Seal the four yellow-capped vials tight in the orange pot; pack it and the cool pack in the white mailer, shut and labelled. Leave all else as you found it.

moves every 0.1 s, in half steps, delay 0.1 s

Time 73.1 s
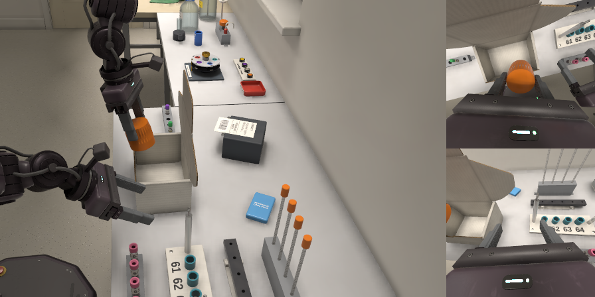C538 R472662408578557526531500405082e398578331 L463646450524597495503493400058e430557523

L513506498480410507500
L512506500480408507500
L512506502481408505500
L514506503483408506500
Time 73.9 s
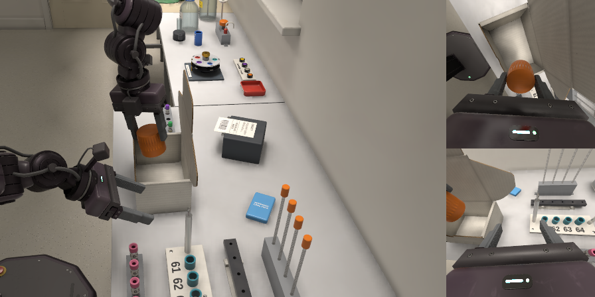C538 R472662408578557526531500405082e398578331 L470650449520598498598480491058e425571517

L514504503484408504500
L515504502486408504500
L515506502486406504500
L512506502485406503500e497512477
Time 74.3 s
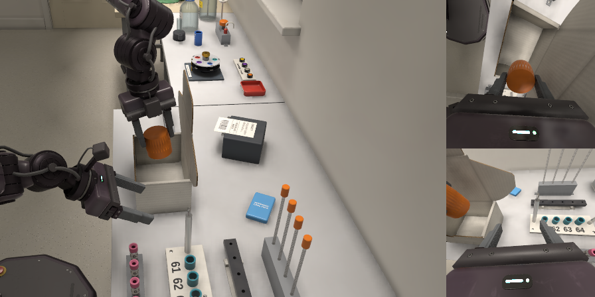C538 R472662408578557526531500405082e398578331 L474651450517599500579486559058e423576512

L514504503486408501500
L514504503487408502500
L514506503487408502500
L512506502488412500500
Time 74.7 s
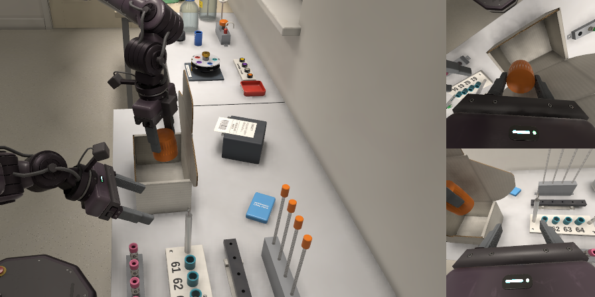C538 R472662408578557526531500405082e398578331 L477653450515599502530494595058e422578509

L510504503491428500500
L505502503494450499500
L502498504498476499500
L499498502500494500500
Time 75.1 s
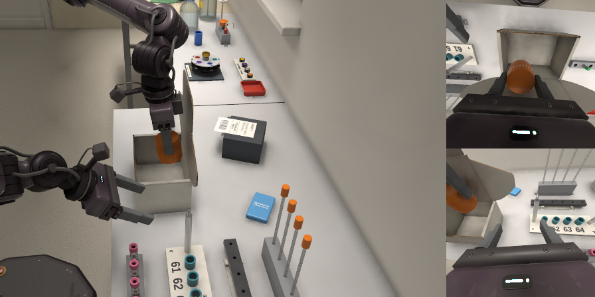C538 R472662408578557526531500405082e398578331 L480654450514599503482500598058e420581505

hold
hold
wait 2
L495498504
hold
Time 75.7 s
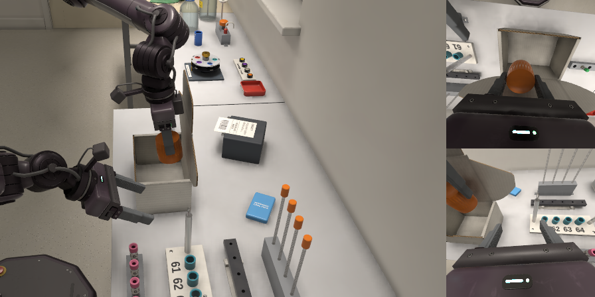C538 R472662408578557526531500405082e398578331 L480654450514599503482500598058e420581505

L495498504500498500500
hold
hold
hold
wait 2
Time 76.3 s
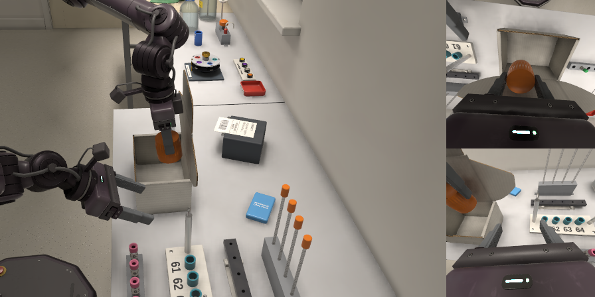C538 R472662408578557526531500405082e398578331 L479654451514599503481499598058e420581505

L497524501498502499500
L497552501
L496568502
L498570503
